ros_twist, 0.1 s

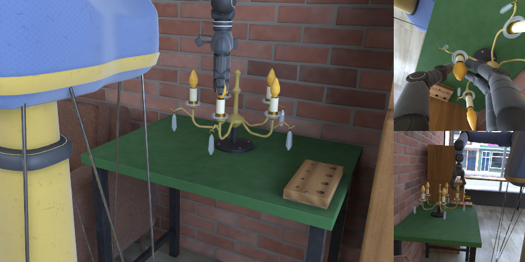R 552 -122 258, 0 -1 -100, 88 47 -1, 25, tips 0 -25 177, 15 21 178, -15 24 178. Base. Camera -544 -728 520, 80 51 -32, 54 -84 2

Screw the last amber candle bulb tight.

twist: {linear: {x: 0.000, y: 0.000, z: 0.000}, angular: {x: 0.01, y: 0.00, z: 1.39}}
gripper: {position: 0.032}
thumb: {thumb_x: 0.000, thumb_y: -0.015, thumb_z: 0.000}
index: {index_x: 0.000, index_y: 0.022, index_z: -0.001}
middle: {middle_x: 0.000, middle_y: 0.000, middle_z: 0.000}
cmd_vel: {linear: {x: 0.000, y: 0.000}, angular: {z: 0.00}}
